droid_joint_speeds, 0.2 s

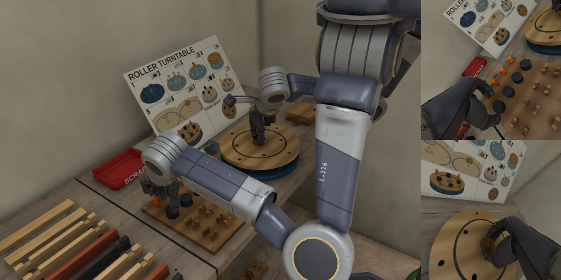R joints -29 26 -32 88 -25 -115 89, 404 19 872, -1 0 -100, 74 -67 0, 24, tips 14 28 124, 24 67 125, 6 67 125, -10 42 56, -22 42 51. L joints 99 37 -85 100 56 -69 -31, 424 350 860, 0 0 -100, -92 38 0, 42, tips 15 -19 125, 24 -75 125, 7 -76 125, -10 -40 66, -21 -39 60. Torso joints 614. Base. Camera -106 714 1413, 61 -59 -53, -74 -67 -9

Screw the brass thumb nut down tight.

[-0.93, -0.01, 1.26, -0.20, -0.55, -0.01, -0.01, 0.91, 0.000, 0.000, 0.000, 0.000, 0.000, 0.000, 0.000, 0.000, 0.000, 0.000, 0.000, 0.000, 0.000, 0.000, 0.000, -0.01, 0.00, 0.00, 0.00, 0.00, 0.00, 0.01, 0.56, 0.000, 0.000, 0.000, 0.000, 0.000, 0.000, 0.000, 0.000, 0.000, 0.000, 0.000, 0.000, 0.000, 0.000, 0.000, -0.001, 0.000, 0.000, 0.00]
